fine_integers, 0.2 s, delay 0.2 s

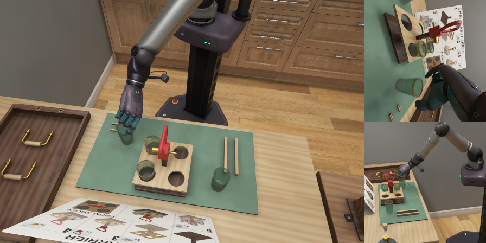R 629 5 114, 38 -39 -84, 71 71 -1, 45, tips 15 6 124, 15 88 126, 6 44 74, -10 40 66, -21 39 60. Camera 955 375 734, -55 -26 -79, -48 88 5
62937,533,11435,9904,23984,-3036,4481,1473,579,12446,1503,8766,12551,633,4352,7399,-999,4033,6583,-2098,3871,5979

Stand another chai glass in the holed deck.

63122,216,8279,9898,23971,-3027,3895,1473,979,12446,1503,8366,12552,634,4353,7410,-1002,4031,6497,-2068,3875,5997
